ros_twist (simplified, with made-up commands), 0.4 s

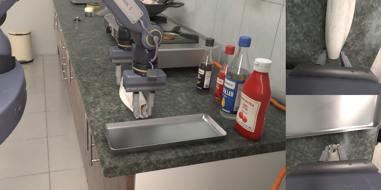R 508 -99 14, -1 0 -100, -100 -5 1, 28. L 502 135 14, 0 0 -100, -100 -5 0, 43. Base. Camera 316 -857 425, 22 88 -42, 97 -22 5

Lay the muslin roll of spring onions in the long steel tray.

right_twist: {linear: {x: 0.006, y: 0.000, z: 0.003}, angular: {x: 0.01, y: 0.00, z: 0.00}}
right_gripper: {position: 0.033}
left_twist: {linear: {x: 0.004, y: 0.002, z: 0.004}, angular: {x: 0.00, y: 0.00, z: 0.00}}
left_gripper: {position: 0.021}
cmd_vel: {linear: {x: 0.000, y: 0.000}, angular: {z: 0.000}}
